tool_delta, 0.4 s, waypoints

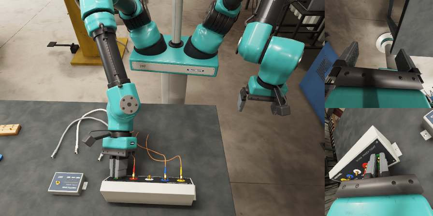R -136 568 263, -3 58 -82, -86 41 32, 8. L 299 484 444, 0 100 0, -99 0 14, 94. Camera 633, -1 74 67, 100 1 0

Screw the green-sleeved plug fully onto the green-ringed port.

R500500500499500506492 L500500500
